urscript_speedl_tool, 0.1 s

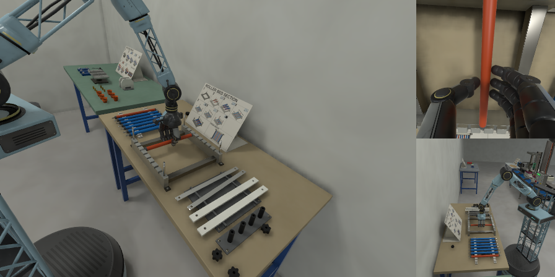R -138 608 911, 0 100 0, -63 0 77, 21, tips 0 -24 175, 30 20 178, 0 20 178, -30 20 178. Base. Camera 1519, 6 53 84, 99 -10 0

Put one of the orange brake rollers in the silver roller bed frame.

speedl(in_tool([0.000, 0.000, -0.044, 0.00, 0.00, 0.00]), a=5)
rq_move(219)
set_thumb([0.000, 0.000, 0.000])
set_index([0.000, 0.000, 0.000])
set_middle([0.000, 0.000, 0.000])
set_ring([0.000, 0.000, 0.000])
set_base([0.000, 0.000, 0.00])
